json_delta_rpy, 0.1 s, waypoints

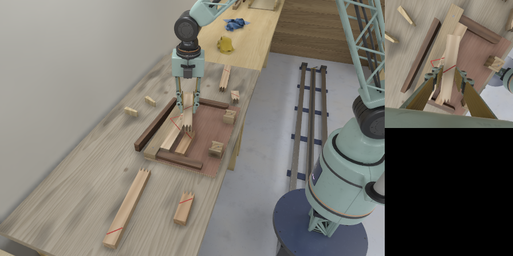R 733 104 116, 1 1 -100, -95 -32 -2, 38. Base. Camera 412 946 786, 25 -71 -66, -94 -34 0

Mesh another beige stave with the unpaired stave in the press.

{"arm": {"position": {"x": -15.9, "y": -26.6, "z": -1.5}, "rotation": {"roll": -1.0, "pitch": 0.9, "yaw": -7.9}, "grip": 0.01}}
